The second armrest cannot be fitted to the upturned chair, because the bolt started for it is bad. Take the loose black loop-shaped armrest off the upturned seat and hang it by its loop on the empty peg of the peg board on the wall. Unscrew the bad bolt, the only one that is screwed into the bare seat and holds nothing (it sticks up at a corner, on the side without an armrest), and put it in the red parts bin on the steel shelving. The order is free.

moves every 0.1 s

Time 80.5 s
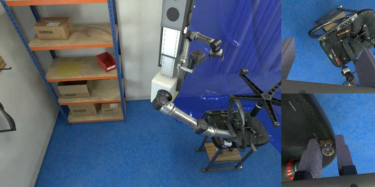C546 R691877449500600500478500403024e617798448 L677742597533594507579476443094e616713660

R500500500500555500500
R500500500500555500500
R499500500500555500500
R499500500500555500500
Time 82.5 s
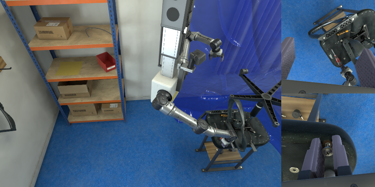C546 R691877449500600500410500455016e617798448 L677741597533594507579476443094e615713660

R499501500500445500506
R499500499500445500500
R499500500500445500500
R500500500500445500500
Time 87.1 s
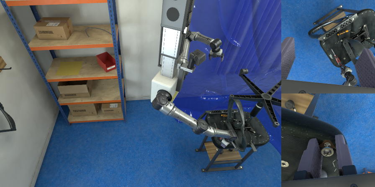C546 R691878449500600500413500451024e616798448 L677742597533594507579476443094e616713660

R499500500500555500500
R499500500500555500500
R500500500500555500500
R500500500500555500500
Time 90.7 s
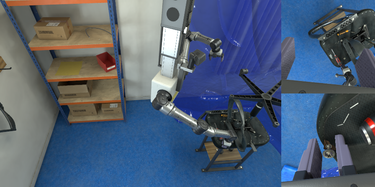C546 R691878449500600500521500598026e617797447 L677742597533594507579476443094e616713660

R500500501500489500500
hold
hold
hold
hold
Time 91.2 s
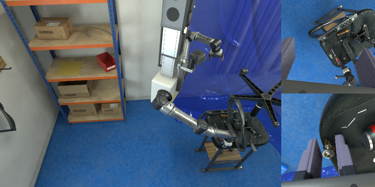C546 R691878449500600500511500599024e617797447 L677742597533594507579476443094e616713660

R500500500500523500500
R500500500500546500500
R500500500500554500500
R500500500500555500500
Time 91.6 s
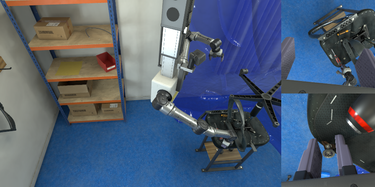C546 R691878449500600500569500572024e616798447 L677742597533594507579476443094e616713660

R500500500500555500500
R500500500500555500500
R500500500500555500500
R500500500500555500500
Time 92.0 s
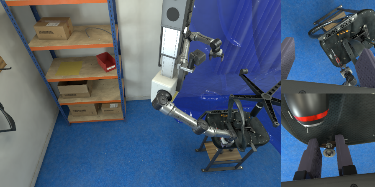C546 R691878449500600500600500498024e616798447 L677742597533594507579476443094e616713660

R500500500500555500500
R500500500500555500500
R500500500500555500500
R500500500500555500500
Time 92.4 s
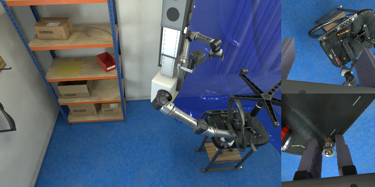C546 R691877449500600500566500424024e616798447 L677742597533594507579476443094e616713660

R500500500500555500500
R500500500500555500500
R500500500500555500500
R500500500500554500500
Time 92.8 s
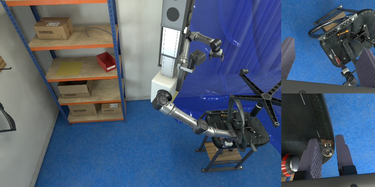C546 R691877449500600500488500401024e616798448 L677742597533594507579476443094e616713660

R500500500500554500500
R500500500500555500500
R500500500500555500500
R500500500500555500500
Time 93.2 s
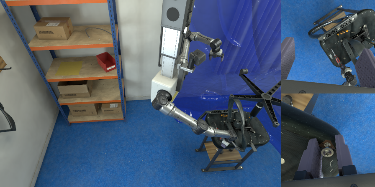C546 R691877449500600500419500441024e616798448 L677742597533594507579476443094e616713660

R500500500500555500500
R500500500500555500500e501497499
R500500500500555500500
R500500500500555500500
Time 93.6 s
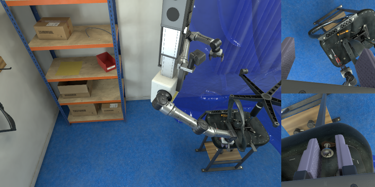C546 R691877449500600500402500520024e616798447 L677742597533594507579476443094e616713660

R500500500500555500500
R499500500500555500489
R500500500500555500500
R500500500500547501500
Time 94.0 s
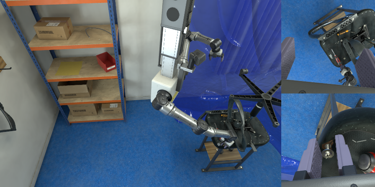C546 R691878449500600500448500586024e616798447 L677742597533594507579476443094e616713660

R500500501500508501500
R500500500500468500500
R500500501500449500500
R499500501500445500500
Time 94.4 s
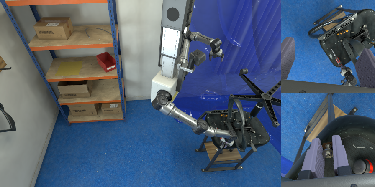C546 R691877448500600500422500563016e617798448 L677742597533594507579476443094e616713660

R500500502501444500496
R499500501501444500500
R499500501500445500500
R499500500499445500500
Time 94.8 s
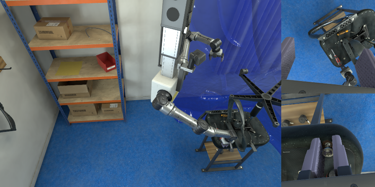C546 R691877449500600500403500474016e617798447 L677741597533594507579476443094e616713660

R499500500500445500500
R499500500500445500500
R499500499500445500500
R500500499500445500500
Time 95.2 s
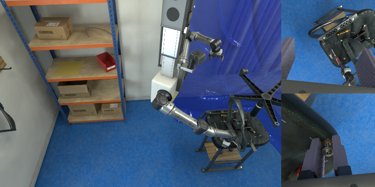C546 R691877449500600500454500411016e616798447 L677742597533594507579476443094e615713660

R500500499500445500500
R500500500500445500507
R500500500500444500506
R500500500500445500500
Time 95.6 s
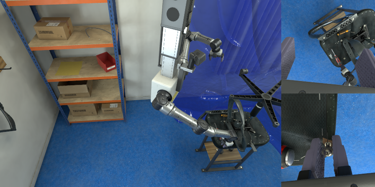C546 R691877449500600500525500403016e617797447 L677742597533594507579476443094e616713660

R500500501500445500500
R500500501500445500500
R500500501500445500500
R499500501500445500500
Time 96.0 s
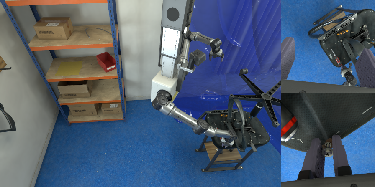C546 R691877449500600500593500463016e617797447 L677742597533594507579476443094e616713660

R499500501500445500500
R499500501500445501500
R499500500500445501500
R499501500500445500500
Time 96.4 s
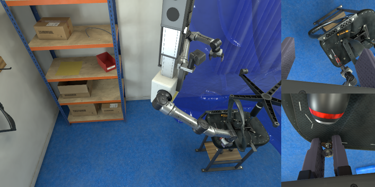C546 R691877449500600500590500544016e617797448 L677741597533594507579476443094e615713660

R499501499500445500500
R499500499500445500510
R499500500500445500508
R499500500500449500500
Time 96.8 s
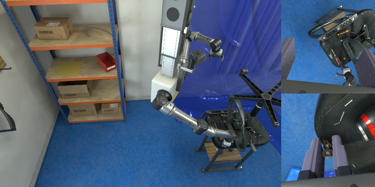C546 R691877449500600500529500596018e617797447 L677742597533594507579476443094e616713660

R500500500500468500500
R501500500500488500500
hold
hold
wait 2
